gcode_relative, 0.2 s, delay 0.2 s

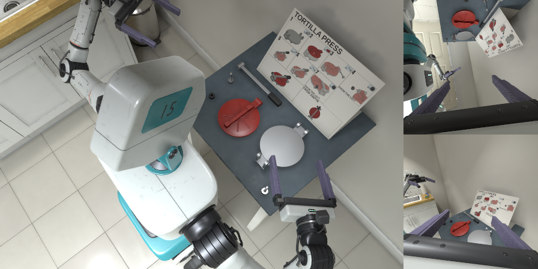R 360 -206 343, 56 79 -26, 76 -61 -22, 128. L 315 362 405, 38 -91 -19, 93 38 4, 128. Base. Camera 16 -288 1241, 19 32 -93, 80 -60 -4

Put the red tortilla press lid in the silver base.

T1 G91 G1 X-0.5 Y9.9 Z3.8 A0.3 B5.4 C0.0 S88.0
